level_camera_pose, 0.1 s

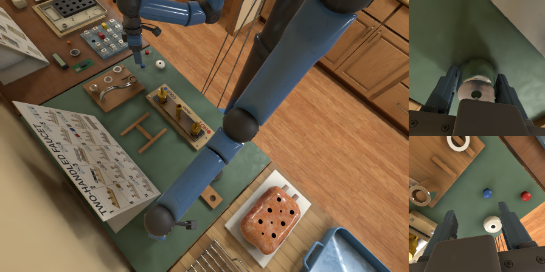R -184 721 684, 0 100 0, -13 0 99, 62. L -33 800 24, 0 100 0, 28 0 96, 57. Base. Camera 1702, 12 91 40, 99 -13 0
R454680421500600500487500599062 L492700256500600500528500596057 B500500500

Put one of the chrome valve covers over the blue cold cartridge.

L492700256500600500528500596040
